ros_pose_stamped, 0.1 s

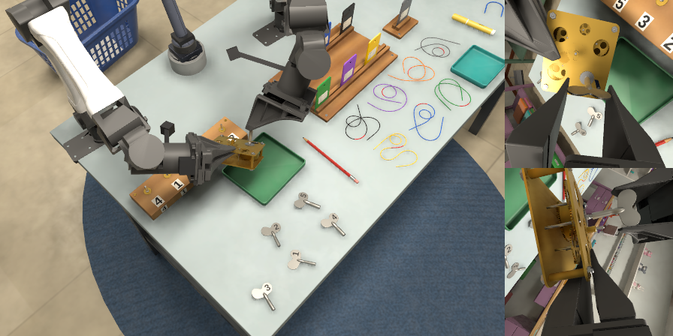R 404 -139 156, 45 85 -29, -39 47 79, 5. L 385 -64 166, 15 -64 -75, -45 64 -63, 43. Camera 857 -385 898, -44 29 -85, 62 79 -5
right_pose: {position: {x: 0.4038, y: -0.1388, z: 0.1561}, orientation: {x: -0.049, y: 0.801, z: 0.511, w: 0.309}}
right_gripper: {position: 0.0053}
left_pose: {position: {x: 0.3850, y: -0.0642, z: 0.1655}, orientation: {x: 0.244, y: -0.904, z: 0.350, w: 0.014}}
left_gripper: {position: 0.0435}

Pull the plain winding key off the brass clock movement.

right_pose: {position: {x: 0.4023, y: -0.1379, z: 0.1572}, orientation: {x: -0.050, y: 0.799, z: 0.515, w: 0.306}}
right_gripper: {position: 0.0038}
left_pose: {position: {x: 0.3822, y: -0.0640, z: 0.1679}, orientation: {x: 0.249, y: -0.905, z: 0.345, w: 0.019}}
left_gripper: {position: 0.0335}
